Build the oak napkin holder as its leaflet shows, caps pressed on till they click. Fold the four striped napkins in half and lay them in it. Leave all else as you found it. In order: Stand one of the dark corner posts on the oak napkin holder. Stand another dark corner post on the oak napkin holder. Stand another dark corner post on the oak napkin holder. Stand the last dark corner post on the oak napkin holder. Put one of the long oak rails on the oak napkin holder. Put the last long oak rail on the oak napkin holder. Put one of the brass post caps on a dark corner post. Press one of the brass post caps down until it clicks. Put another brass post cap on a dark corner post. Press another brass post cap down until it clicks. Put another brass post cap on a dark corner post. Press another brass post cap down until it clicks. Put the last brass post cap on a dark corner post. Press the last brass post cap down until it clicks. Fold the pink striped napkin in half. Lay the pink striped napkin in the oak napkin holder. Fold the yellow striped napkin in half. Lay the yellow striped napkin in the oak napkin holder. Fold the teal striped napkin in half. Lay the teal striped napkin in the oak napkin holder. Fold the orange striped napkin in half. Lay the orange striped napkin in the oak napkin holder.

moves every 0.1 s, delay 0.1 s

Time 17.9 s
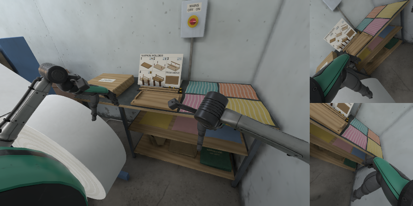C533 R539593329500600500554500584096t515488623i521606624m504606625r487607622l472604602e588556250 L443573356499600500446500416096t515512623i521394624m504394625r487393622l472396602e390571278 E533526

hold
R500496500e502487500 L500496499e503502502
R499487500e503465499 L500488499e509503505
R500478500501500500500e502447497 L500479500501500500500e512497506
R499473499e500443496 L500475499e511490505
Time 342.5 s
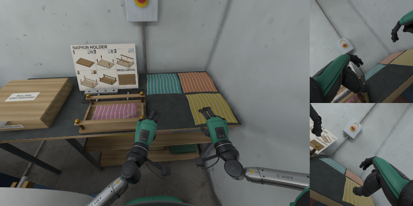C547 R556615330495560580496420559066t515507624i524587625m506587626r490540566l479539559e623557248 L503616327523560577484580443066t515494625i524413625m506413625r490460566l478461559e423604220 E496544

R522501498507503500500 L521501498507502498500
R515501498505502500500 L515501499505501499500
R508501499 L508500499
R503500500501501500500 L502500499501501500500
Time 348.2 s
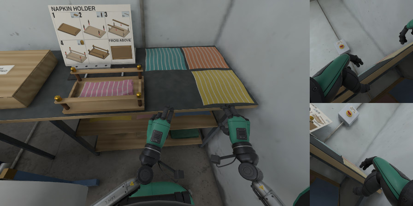C553 R576617319507559580503420559066t515507624i524587625m506587626r490540566l479539559e589582188 L514612315527550582484587453066t515494625i524413625m506413625r490460566l478461559e425602219 E496544

R518510498491504501500e485505495
R515507497492502501500e484505495
R513503496494500502500e484504495
R511498496497498502500e484504495
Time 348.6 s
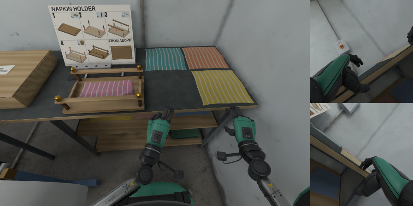C553 R584621318510570571507428569066t515507624i524587625m506587626r490540566l479539559e583584186 L514612315527550582484587453066t515494625i524413625m506413625r490460566l478461559e425602219 E496544

R509493497500498502500e485504496
R509488497503498501500e485503497
R510484497506498501500e485503496
R510481497508498500500
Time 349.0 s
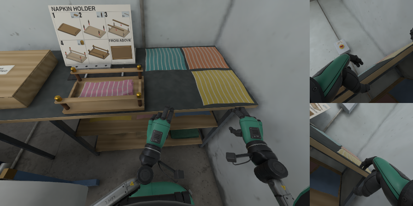C553 R588619317506571570507429570066t515507624i524587625m506587626r490540566l479539559e577585184 L514612315527550582484587453066t515494625i524413625m506413625r490460566l478461559e425602219 E496544

R512478497510500499500e486503498
R513477497510501499500e487503498
R513478496510502499500e488502499
R512480496510503499500e490502499
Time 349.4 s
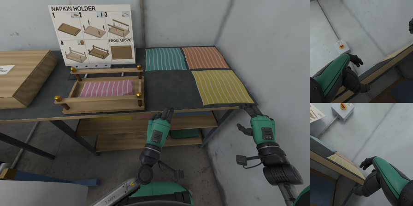C553 R592610316506561579506421561066t515507624i524587625m506587626r490540566l479539559e572586183 L514612315527550582484587453066t515494625i524413625m506413625r490460566l478461559e425602219 E496544

R511483496508503499500
R509488497506502499500
R506491498504502499500
R503496499e497500500
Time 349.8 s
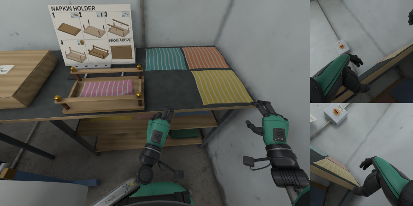C553 R597603315510552585506415551066t515507624i524587625m506587626r490540566l479539559e568586183 L514612315527550582484587453066t515494625i524413625m506413625r490460566l478461559e425602219 E496544

Re501499500
hold
hold
hold
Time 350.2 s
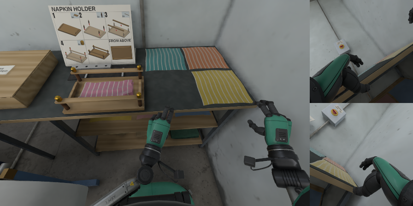C553 R598602314511550586507414550066t515507624i524587625m506587626r490540566l479539559e568587183 L514612315527550582484587453066t515494625i524413625m506413625r490460566l478461559e425602219 E496544

Le496499507
L501499499e489497520
L501500499e484495530
Le483493534
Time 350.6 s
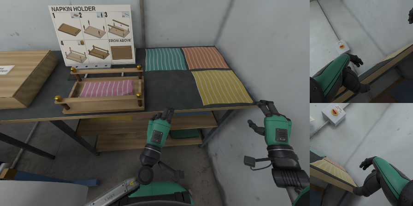C553 R598602314511550586507414550066t515507624i524587625m506587626r490540566l479539559e568587183 L514612315527550582484587453066t515494625i524413625m506413625r490460566l478461559e423602223 E496544

Le485491534
L500500500e488489534
Le490488534
Le492487534
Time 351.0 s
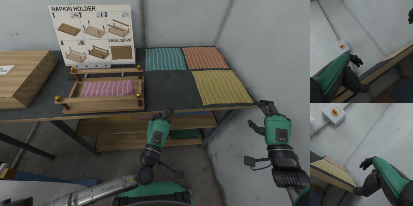C553 R598602314511550586507414550066t515507624i524587625m506587626r490540566l479539559e568587183 L514612315527550582484587453066t515494625i524413625m506413625r490460566l478461559e417598236 E496544

R501501500 L502501500499500500500e496489529
R502502501 L507501500498500500500e503496518
R504505503 L515502501498500501500
R506508504499501500500 L522502501497500501500
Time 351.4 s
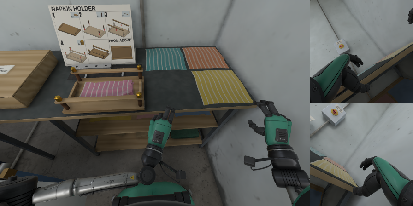C553 R598602314511550586507414550066t515507624i524587625m506587626r490540566l479539559e568587183 L515612315527550582485587452066t515494625i524413625m506413625r490460566l478461559e415594248 E496544

R508510505 L529502502496500501500
R510512507498501500500 L536504503495501501500
R512515508498501500500 L540505503495501502500
R512516508497501500500 L542505504495500502500e540505507
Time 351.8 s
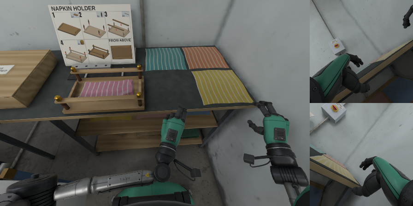C553 R602607317512552584507415552066t515507624i524587625m506587626r490540566l479539559e570589186 L528614316527556579483583447066t515494625i524413625m506413625r490460566l478461559e426598249 E496544

R512516508497501501500 L542504504495500502500e541502507
R512515508498501501500 L542504504494500502500e542500506
R512514510498502500500 L540504505494500502500e540499504
R511513512496502500500 L536503509493500502500e536496506
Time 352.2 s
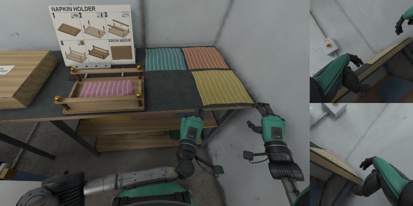C553 R607614320513555583509416554066t515507624i524587625m506587626r490540566l479539559e573591190 L546617318524562574481578441066t515494625i524413625m506413625r490460566l478461559e443599252 E496544

R510511515495501501500 L530503513493501502500e530491514
R509509518495501501500 L525502517492501502500e524487521
R508507519495502501500 L518502519493500502500e519485523
R505504519 L510501519496500502500e512486519
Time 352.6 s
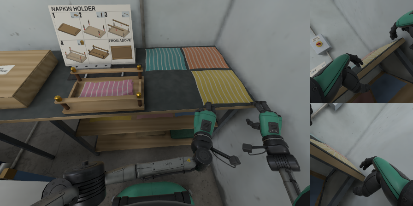C553 R611619327514560579511420559066t515507624i524587625m506587626r490540566l479539559e578593196 L558619323523570567478571433066t515494625i524413625m506413625r490460566l478461559e456596257 E496544

R502502519 L504500518e506490513
R501501518 L501500518e503492511
R500500517 L499501517e501491512
R500500515 L499500516e501490513
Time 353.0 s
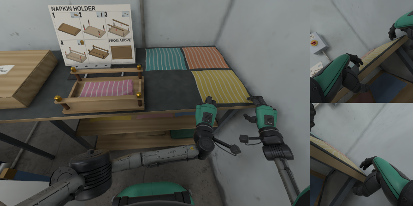C553 R612620335514562577512421561066t515507624i524587625m506587626r490540566l479539559e582595203 L559619331522572566478569432066t515494625i524413625m506413625r490460566l478461559e460591263 E496544

R500500513 L500500512e501492510
R500500509 L500500509
R500499506 L499500506
hold
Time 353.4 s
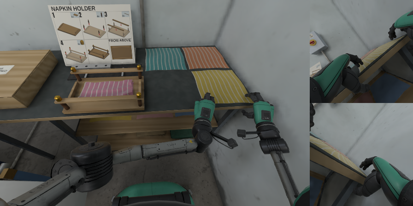C553 R612620339514562577511421561066t515507624i524587625m506587626r490540566l479539559e583596208 L559619336522572566477569432066t515494625i524413625m506413625r490460566l478461559e461588267 E496544

hold
L500499500
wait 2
R500500500 L500500500
R500501500 L500501500
R500503500 L500503500
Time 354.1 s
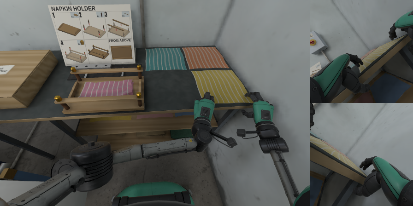C553 R612620340514562577511421561066t515507624i524587625m506587626r490540566l479539559e583596208 L559619336522572566478570432066t515494625i524413625m506413625r490460566l478461559e461588267 E496544

R499503500 L500504500
R499503500 L500504500
R500503500 L501503499
R500504500 L501503499
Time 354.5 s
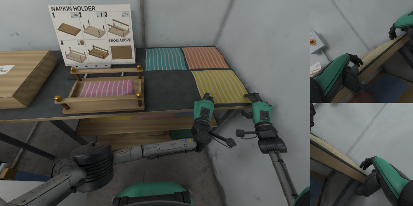C553 R612622340514562577511421561066t515507624i524587625m506587626r490540566l479539559e582597209 L559621336522572566477570432066t515494625i524413625m506413625r490460566l478461559e461588267 E496544

R500503500 L500503500
R500503500 L500503500
R500502500 L500502500
L500501500
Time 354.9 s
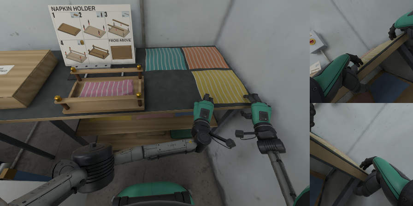C553 R612623340514562577511421561066t515507624i524587625m506587626r490540566l479539559e582597209 L559622336522572566478570432066t515494625i524413625m506413625r490460566l478461559e462588266 E496544

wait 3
R500501500 L500501500
Ri500499500m500499499
R500501498 L500501498
R501501496 L500501496
R501501493m500498500 L500501493
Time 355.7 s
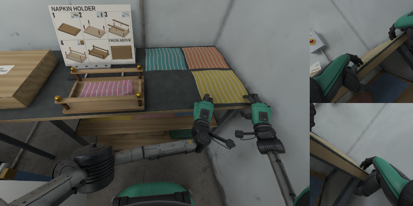C553 R612623340514562578511421560067t515506624i524588625m506588625r490540566l479539559e581597209 L560622336522572566478570432067t515494625i524412625m506412625r490460566l478461559e462588266 E496544

R501501491 L501501491
R500500490i500497500 L501501490i499502500
R501500489m500497500 L501500490i499503500
R501501490i500496500 L501500490
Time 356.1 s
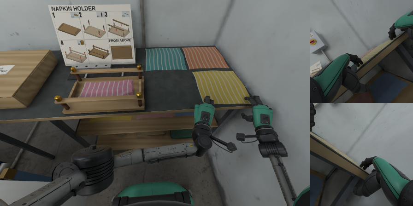C553 R613623337514562578511421560067t515506624i524589625m506589625r490540566l479539559e581597206 L560623333522572566478570432068t515494625i524411625m506411625r490460566l478461559e462589265 E496544

R501501490m500496500 L501500490i500503500m500503501
R501501490 L501501490
R501501490 L501501490i500504500
R501501492 L501500492i500503500m500505500
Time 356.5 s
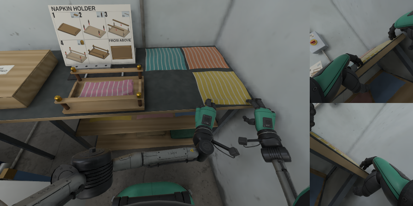C553 R613623333514562578511421560067t515506624i524588625m507588625r490540566l479539559e580595203 L560623329522572566478570432068t515494625i523412625m506410626r490460566l478461559e461591264 E496544

R500501494i499496500 L501500494m500505499
R500501496 Lm500505499
Rm499496500
Ri500495500
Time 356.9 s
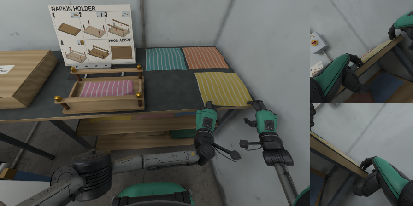C553 R613623330514561578511421560067t515506624i524588625m507588625r490540566l479539559e580595201 L560623326522572566478570432067t515494625i523413625m506412626r490460566l478461559e461591263 E496544

Li501501501m500505499
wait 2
R501500500 L500499500i500501500
R501498500m500497500 L500498501
R500497502 L500496505e499496505
R500496505 L500495510
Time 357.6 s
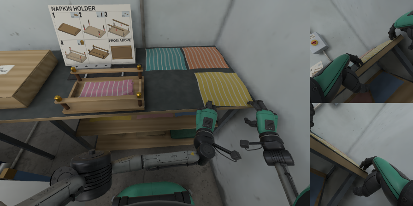C553 R613623330514561578511421560065t515506624i524587625m506587625r490540566l479539559e580595201 L560622326522572566478570432066t515494625i524413626m506414625r490460566l478461559e461591263 E496544

R499497509i499498501 L499496515i500499500m500501500
R499499511i500502500m500502500 L499499518m500497501
R499500511i500503500 L499500519
R499500510i500503500 L499500517
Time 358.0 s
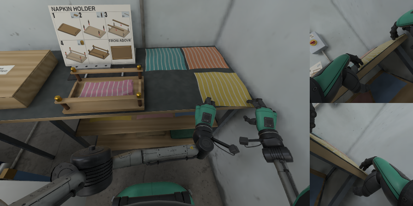C553 R613622333514562577511421561063t515506624i523584626m506585625r490540566l479539559e581595203 L560621332522572566477570432064t515494625i524413626m506416625r490460566l478461559e461589265 E496544

R500500506i500502500m500501500 L499501511m500498500
R500502502 L499503505
R500503500 L499505501
R499503500 L500504499
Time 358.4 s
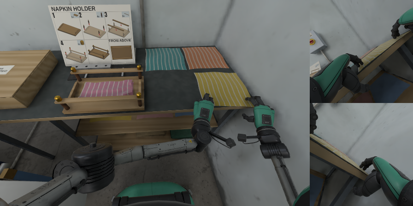C553 R613623336514562577511421561065t515506624i523587626m506587625r490540566l479539559e581596205 L559622337522572566477569432066t515494625i524413626m506413626r490460566l478461559e462588266 E496544

R500502499 L500504497
R500502498 L500503496m500501500
R500501497m501500500 L501503495
R500501496 L501503494i500502500
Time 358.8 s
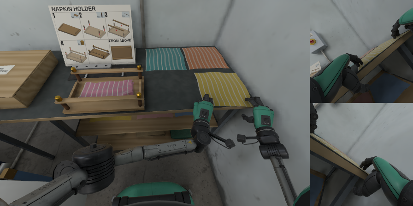C553 R613623336514561578511421560066t515506624i523588625m506588625r490540566l479539559e581596206 L560623337522572566478570432068t515494625i524411626m506411625r490459567l478460559e462589266 E496544

R501501496m501498500 L501503493i500502500m500502500
R501501497i500498500 L500502494i500503500
R501500497 L500502494i499504499m500504499
R500500497i500497500 L500502494
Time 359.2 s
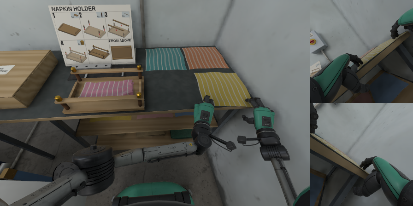C553 R613624334514562578511421560067t515506624i524589625m507589625r490540566l479539559e580596204 L560623334522572566478570432069t515494625i524410626m506410626r490460566l478460559e462589265 E496544

R500500497m499497499 L500502494i500505499
R500501497m499496499 L500502494m500505500
R501501496i500497500 L500502494i500505500
R501501496 L500502494i500505501
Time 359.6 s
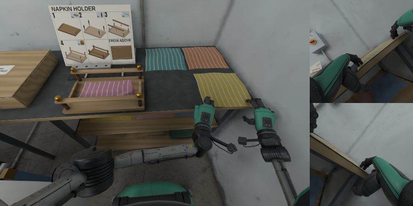C553 R613624333514562577511421561067t515506624i524588625m506588625r490540566l479539559e580596203 L560623332522572566478570432068t515494625i524412624m506411625r490460566l478460559e462590265 E496544

R501500496i500496500 L501502494m500505500e498500501
R500500497 L501502493
R500501497m500497500 L501502493
R500501497 L500502494m500505500
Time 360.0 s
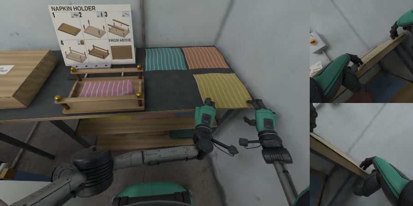C553 R613623332514562577511421561066t515506624i524588625m506588625r490540566l479539559e580595202 L560623330522571567478570432067t515494625i524412625m506412625r490460566l478460559e461590265 E496544

R500501496 L500502494i500506501
R500501496i499496500 L500502494
R500501497m500496500 L500502494m500506499
Ri499495500
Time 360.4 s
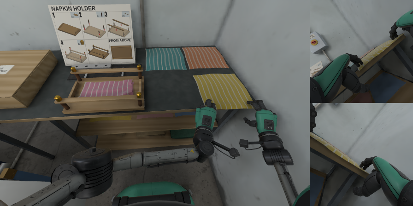C553 R613623330514562578511421560067t515506624i524588625m506588625r490540566l479539559e580595201 L560622328522571566478570432067t515494625i524412626m506412626r490460566l478460559e461591264 E496544

Rm500496500 L501503497
R501501499m499496500 Li499507500
Ri499495501m499496501
hold
Li500507500
Ri500496500m500497500 Li500507499
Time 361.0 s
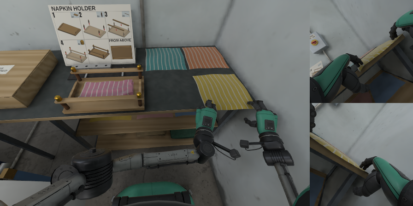C553 R613623330514561578511421560065t515506624i523587626m506587626r490540566l479539559e580595201 L560622328522571567478570432067t515494625i523412626m506413625r490460566l478460559e461591264 E496544

L500503498m501504500
R501502499m500497499
R501502498m500497499 L500503497
R501502497 L501503496m500504500
R501502496 L501503496
R501502495 L501502495
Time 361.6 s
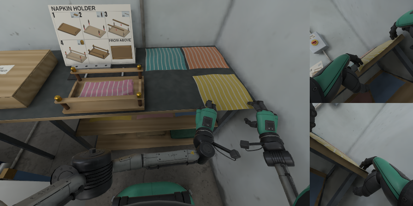C553 R613623330514561578511421560066t515506624i524587626m506587626r490540566l479539559e580595200 L560622327522571567478570432067t515494625i524413625m507412625r490460566l478460559e461591263 E496544

R501501496 L500502495
R501499497 L500500496
R500496498 L500497497i500506501
R500495499i499496499 L500496498
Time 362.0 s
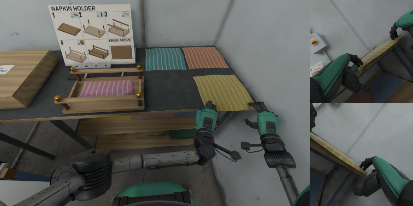C553 R613623328514562577511421561065t515506624i524587626m506585625r490540566l479539559e579594199 L560622326522571566478570432065t515494625i524415625m506414625r490460566l478460559e461591263 E496544

R500495500m500501500 L500496499i500502501
Ri500502500m500503500 L500497500i500497500m500498500
R500498500i501504500 Li500495500m500496500
Li500495500
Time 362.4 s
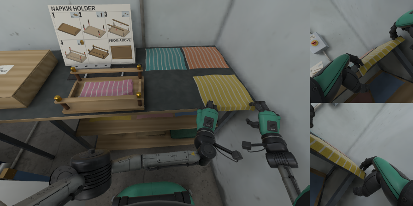C553 R613621328514562577512421561064t515506624i523584625m506586625r490540566l479539559e580593198 L560621326522572566477570432063t515494625i524417626m507416625r490460566l478460559e460591263 E496544

hold
hold
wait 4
R500500501501500500500t500505500i500494500m500496500 L500500501502500499500t500496500i500502500m500504500
R501499502502500499500t500506500m500495500 L501500501504500498500i500503500m500505500
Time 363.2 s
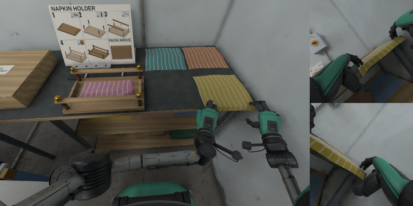C553 R613621328514562577511421561065t515507624i524587625m506587625r490540566l479539559e580593198 L560621326522572566478570432066t515494625i524413626m507413625r490460566l478460559e460591263 E496544

R502499503503500499500i500494500m500495500 L501500502506500498500t500496500m500505500
R503500503503500499500t500504500i500497500m500495500 L501501503507500498500t500496500i500503500m500505500
R503500504504500500500t500505500i499497500m500498500 L500501504508500497500t500496500i500503500
R503499504504500500500t500501500i500499500m500498500 L501501504509500497500i500504500
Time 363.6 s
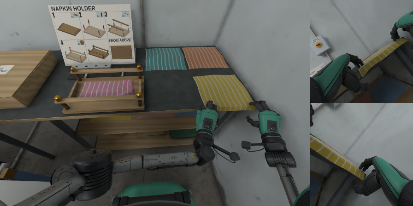C553 R614621329515558580510419557053t515513624i524580625m506581625r490540566l479539559e579595200 L561621327524565572480576438056t515489625i524417626m506419625r490460566l478460559e461591263 E496544

R503499504504500499500t500504500i500497500m500498500 L501501504509500497500t500501500i500499500
R503499503503500499500t500499500i500500501m500499500 L501501504508500497500t500495499i500502499m500503499r500500499
R502501502502500499500 L501502503506500498500t500499500m500501500r500499500e506501495
R501502502502500500500t500499500i500501500 L500503502t500493499i500504499m500503499r500500499
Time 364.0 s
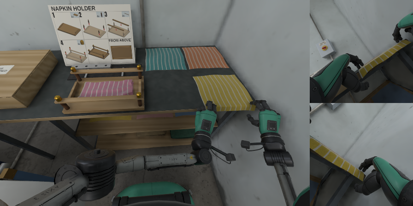C553 R615621331515554583510416553049t515515624i524579626m506579625r490540566l479539559e577597203 L561621329527555579483584448051t515486624i524419625m506422625r490460566l478460559e463590263 E496544

R501503501 L500504500501500499500t500501500i500501500m500498500r500500501
R501504500 L500503500t500501500
R500503500 L500503500m500498501
hold
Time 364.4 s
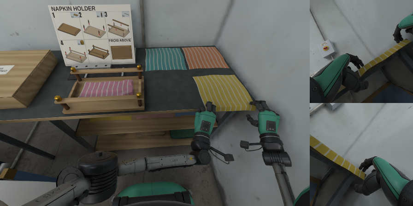C553 R616622331515553584510415552050t515514624i524579625m506579625r490540566l479539559e576597204 L561622329527553580484585450049t515485624i524421625m506421625r490460566l478460560e465591261 E496544

L500501500
R500501500 L500501500
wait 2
R500500501502500499500t500505500i500495500m500495500 L500499501502500500500t500495500i500505500m500505500
R500498501504500499500 L501498502504500499500
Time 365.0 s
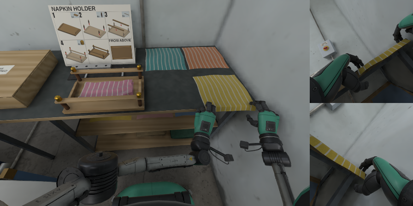C553 R616622331515553584510415552051t515514624i524580625m506580625r490540566l479539559e576598205 L561623329527553580484585450051t515485624i524420625m506420625r490460567l478460560e465591261 E496544

R500498502505500499500t500505500m500495500 L501497503505500498500t500495500m500505500e505500497
R500498502505500499500t500504500i500495500m500495500 L501497502505500498500t500496500i500505500m500506500
R500498502506500499500t500504500i500495500m500495500 L500498502506500498500t500496500i500505500m500506500e506501495
R500498502506500499500i500495500m500495500 L500498502506500499500m500506500
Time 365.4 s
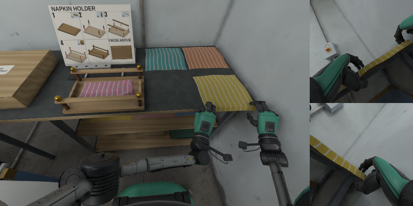C553 R616621332516547587509412546041t515520624i524575625m506575625r490540566l479539559e573599207 L561622330528547584486588455040t515480624i524425625m506425626r490460567l478460560e467591261 E496544

R501497502t500504500i500495500m500495500 L500498502503500499500t500496500i500505500m500506500
R501496502t500504500i500495500m500495500 L501497501t500496500i500504500m500506499
R501496502t500504500i500495500m500495500 L501497501t500496500i500504500m500506499
R500497501t500504500i500495500m500495500 L501497501t500496500i500505500m500506500
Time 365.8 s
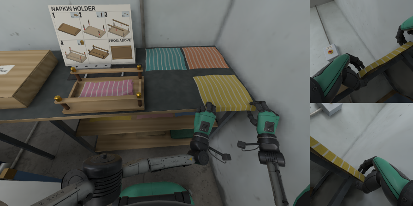C553 R616620333517542589508409542030t515524624i524569625m506569625r490540566l479539559e572600209 L562620331529542586487591460029t515476624i524431625m506432626r490460567l478460560e468591260 E496544

R500496500t500504500i500495500m500495500 L500497501t500496500m500505500
R500496499t500504500i500495500m500495500 L500496499t500496500i500505500m500505500
R500496498t500504500i500495500m500494500 L500496498t500496500i500505500m500506500
R501497497t500504500i500495500m500494500 L501496497t500496500i500505500m500506499
